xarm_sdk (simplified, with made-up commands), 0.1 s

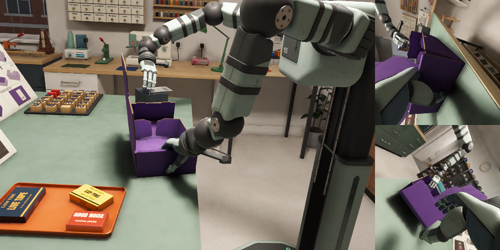R 560 -146 139, 10 34 -93, -24 92 31, 59, tips 13 3 104, 17 75 106, 3 76 105, -10 75 102. L 478 202 22, 42 -3 -91, -27 95 -16, 10, tips 11 -34 104, 18 -55 105, 4 -58 104, -11 -60 102. Base. Camera 472 964 442, -5 -93 -36, -100 3 5
right.set_servo_cartesian([560.0, -146.0, 138.7, 161.5, 9.9, -168.7])
right.set_gripper_position(626)
right.move_thumb(12.8, 3.2, 104.2)
right.move_index(17.4, 74.9, 105.5)
right.move_middle(3.1, 75.5, 105.0)
right.move_ring(-10.3, 75.4, 102.3)
left.set_servo_cartesian([478.0, 202.2, 21.6, -170.2, 23.2, -160.4])
left.set_gripper_position(101)
left.move_thumb(11.1, -34.1, 103.5)
left.move_index(17.8, -54.5, 104.5)
left.move_middle(3.8, -57.9, 104.3)
left.move_ring(-10.7, -59.9, 101.6)
base.move(0.0, 0.0, 0.0)

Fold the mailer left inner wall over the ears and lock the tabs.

right.set_servo_cartesian([561.5, -145.6, 138.0, 161.5, 9.8, -168.7])
right.set_gripper_position(622)
right.move_thumb(13.0, 3.2, 104.1)
right.move_index(17.4, 75.5, 105.4)
right.move_middle(3.1, 75.0, 105.0)
right.move_ring(-10.3, 75.3, 102.3)
left.set_servo_cartesian([477.6, 205.7, 7.4, -171.6, 24.2, -161.0])
left.set_gripper_position(171)
left.move_thumb(12.1, -28.1, 103.5)
left.move_index(17.8, -60.6, 104.5)
left.move_middle(3.8, -63.3, 104.3)
left.move_ring(-10.7, -65.3, 101.6)
